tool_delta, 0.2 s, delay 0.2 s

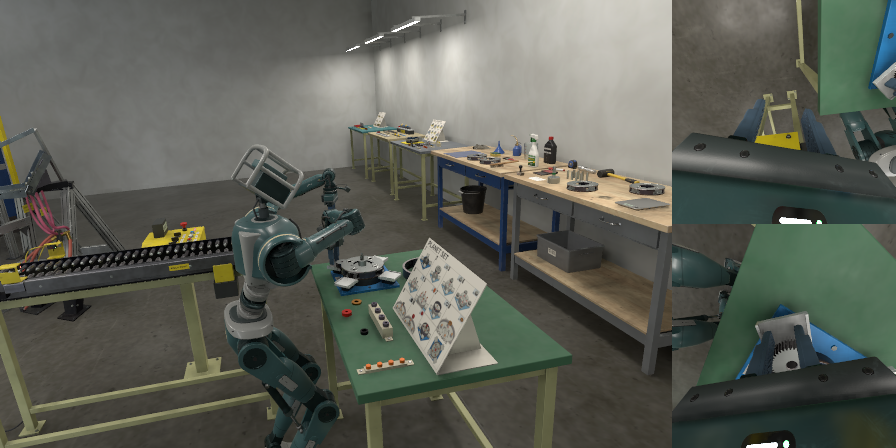R -65 751 1898, -1 100 0, 57 0 82, 28. L -65 618 2155, 0 100 0, -19 0 -98, 50. Base. Camera 819, -2 29 96, 100 8 0

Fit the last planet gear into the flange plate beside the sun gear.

R498501500500500500486 L500500500 B500500500
